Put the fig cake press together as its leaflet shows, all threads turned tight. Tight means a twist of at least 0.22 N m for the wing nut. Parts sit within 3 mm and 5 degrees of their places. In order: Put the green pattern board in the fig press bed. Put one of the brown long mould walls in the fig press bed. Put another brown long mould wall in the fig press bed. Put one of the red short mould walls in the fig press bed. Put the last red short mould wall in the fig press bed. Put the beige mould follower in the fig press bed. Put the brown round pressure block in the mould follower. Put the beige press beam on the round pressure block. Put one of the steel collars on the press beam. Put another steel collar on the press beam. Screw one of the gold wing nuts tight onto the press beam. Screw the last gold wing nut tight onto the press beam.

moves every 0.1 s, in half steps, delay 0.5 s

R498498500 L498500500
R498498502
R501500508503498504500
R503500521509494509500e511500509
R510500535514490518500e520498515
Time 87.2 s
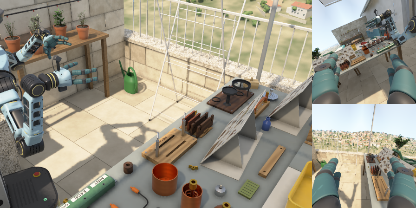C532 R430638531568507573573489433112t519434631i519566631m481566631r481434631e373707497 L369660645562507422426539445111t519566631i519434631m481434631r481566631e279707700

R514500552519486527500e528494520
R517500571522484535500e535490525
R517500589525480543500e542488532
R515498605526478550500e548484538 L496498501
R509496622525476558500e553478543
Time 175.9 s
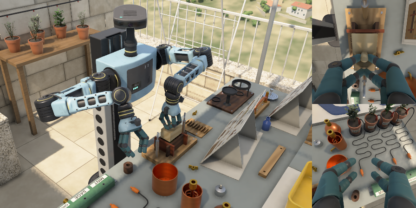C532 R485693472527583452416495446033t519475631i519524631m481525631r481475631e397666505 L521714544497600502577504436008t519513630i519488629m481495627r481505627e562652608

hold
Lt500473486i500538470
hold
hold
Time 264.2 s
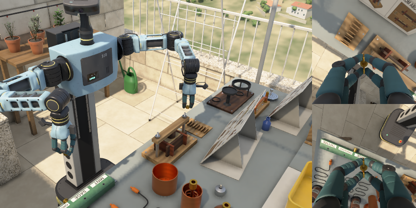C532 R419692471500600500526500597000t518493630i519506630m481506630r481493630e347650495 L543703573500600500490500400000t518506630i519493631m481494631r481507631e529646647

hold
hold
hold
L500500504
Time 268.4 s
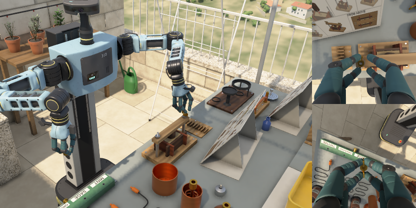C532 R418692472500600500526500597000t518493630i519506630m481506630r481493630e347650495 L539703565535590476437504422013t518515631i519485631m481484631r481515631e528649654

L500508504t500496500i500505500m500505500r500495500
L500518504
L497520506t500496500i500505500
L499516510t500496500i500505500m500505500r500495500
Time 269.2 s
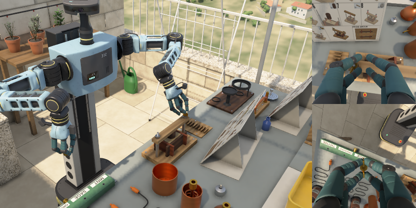C532 R419692471500600500526500597000t518493630i519506630m481506630r481493630e347650495 L537705563548582469445500416006t518511631i519489631m481489631r481511631e528651654

L562500522t500488494i500519490m500516491r500480490
L556500487t500493497i500512494m500510495r500487494
L528500451t500497499i500505498m500504498r500493497e519494448
L499500429t500498499r500495498e519494428
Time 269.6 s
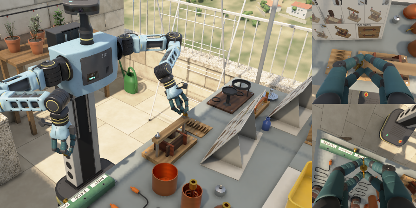C532 R418692471500600500526500597000t518493630i519506630m481506630r481493630e347650495 L540706570548582469445500416000t518507631i519493632m481495631r481508632e526652663

L466498431t500498499i500504498m500504498e517494426
L442502444r500499499e512500433
L434502480t500498499e506502468
L439500517m500506497e500502504
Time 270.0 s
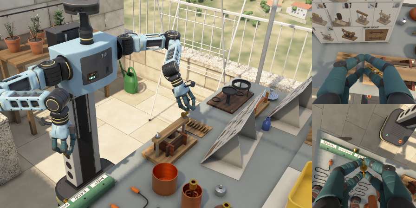C532 R419692472500600500526500597000t518493630i519506630m481506630r481493630e347650495 L549706570547582469445500416000t518507631i519495631m481494631r481505631e526652663

L465502554e491500541
L497504576
L531502574i500504498
L553502557
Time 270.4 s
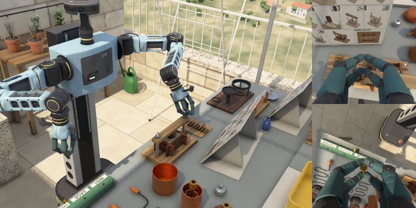C532 R419693471500600500526500597000t518493630i519506630m481506630r481493630e347650495 L541706560548582469445500416000t518507631i519494631m481492631r481505630e529651653

L562502522t500498499m500503499
L556500487r500496498
L530500453
L501498432
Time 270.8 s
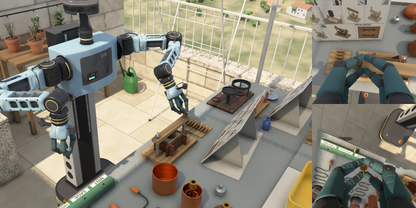C532 R418692472500600500526500597000t518493630i519506630m481506630r481493630e347650495 L539706570548582469445500416000t518507631i519495631m481494630r481506630e526651662

L466498431m500504498r500498499
L442502444
L434502480m500506497r500502501e506498467
Rt501523487i500462468m500460462 L440500515e502498502
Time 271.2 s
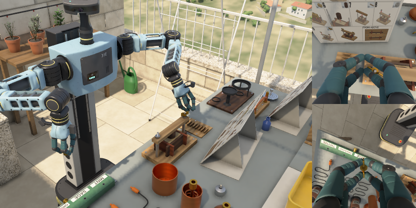C532 R419692472500600500526500597000t518493630i519506630m481506630r481493630e347650495 L549707570547582469445500416000t518507630i519494631m481493631r481505630e526651663

L463500552e493498541
L493502576e485502569
L531502576i500503498e482502576
L555502559e482502562
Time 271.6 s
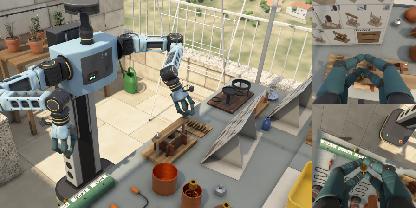C532 R419692471500600500526500597000t518493630i519506630m481506630r481493630e347650495 L542707560548582469446500416000t518507630i519495631m481489632r481504629e529651653

L564502522e493500525
L556500487t500499499e502498486
L530500451e516498452
L501500432e519498428
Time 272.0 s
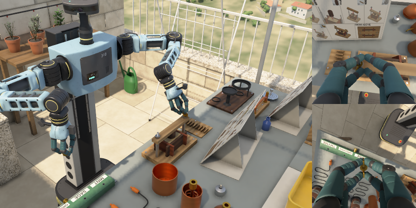C532 R418692472500600500526500597000t518493630i519506630m481506630r481493630e346650495 L540707571548582469445500416000t518507630i519494631m481494629r481507630e526651662

L466498431
L442500444
L434502478t500498500m500505498
L440500515
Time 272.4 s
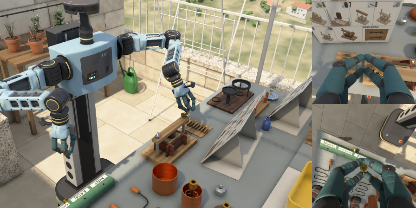C532 R419692472500600500526500597000t518493630i519506630m481506630r481493630e347650495 L549707569548582469445500416000t518508630i519494630m481492630r481504629e526651663

L463502554i500504499
L493502576
L529502576t500498499
L553502559
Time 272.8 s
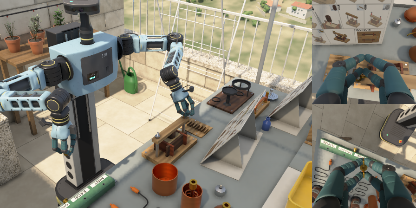C532 R419692471500600500526500597000t518493630i519506630m481506630r481493630e347650495 L542707560548582469446500416000t518508630i519494630m481490631r481505629e529651653

L563502524
L556500487
L532500454e516496450
L501500432e519494430
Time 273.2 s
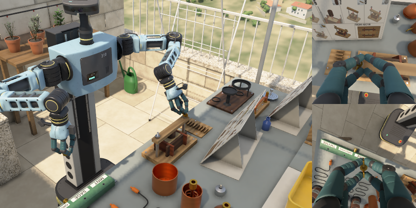C532 R418692472500600500526500597000t518493630i519506630m481506630r481493630e347650495 L539707570548582469445500416000t518508631i519494631m481494630r481507630e526651662

L468500432e517494426
L444502445
L434502478r500503501
L438500510
